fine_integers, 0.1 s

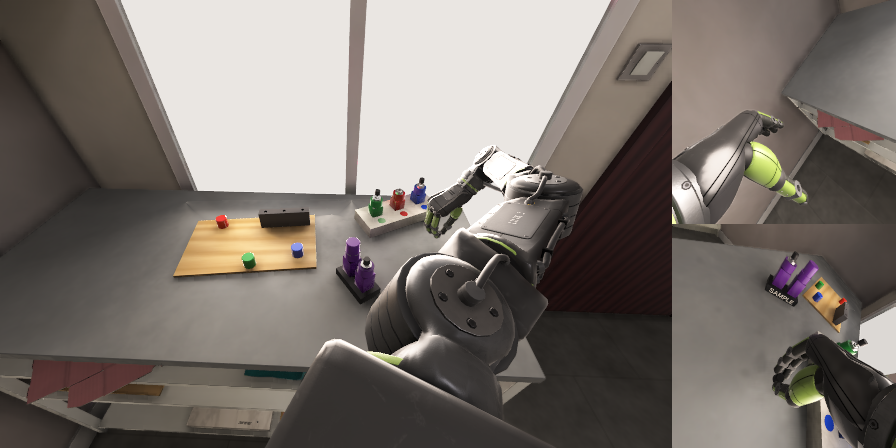R 62 -715 43, -1 0 -100, 74 67 -1, 9, tips 15 33 124, 24 57 125, 6 56 125, -10 41 61, -22 40 55. L 579 111 232, 0 0 -100, -100 0 0, 96, tips 15 12 123, 21 -106 124, 4 -106 125, -13 -107 122, -28 -104 102. Base. Head -63 41. Camera 59 -78 570, 35 -67 -66, -89 -46 0
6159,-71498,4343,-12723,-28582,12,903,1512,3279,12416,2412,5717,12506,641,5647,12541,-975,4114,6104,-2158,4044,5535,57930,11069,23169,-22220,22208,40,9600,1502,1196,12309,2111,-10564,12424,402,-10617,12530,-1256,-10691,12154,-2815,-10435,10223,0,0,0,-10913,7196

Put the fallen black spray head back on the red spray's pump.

7845,-72214,6103,-15400,-27226,-18,0,1520,3713,12243,2362,5490,12428,633,5393,12462,-982,4131,6086,-2132,4043,5534,57910,11095,23177,-22225,22209,53,9600,1501,1196,12309,2112,-10564,12424,402,-10617,12530,-1257,-10692,12153,-2816,-10435,10223,-2,3,0,-10899,7195
